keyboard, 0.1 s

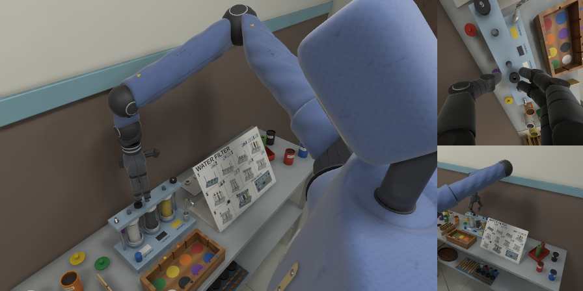R -265 720 725, 0 100 0, 40 0 -92, 32, tips 0 -28 177, 15 27 178, -15 27 178. Base. Camera 1822, 1 58 81, 100 -2 0

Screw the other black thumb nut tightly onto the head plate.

> a5 f1 s5 q7
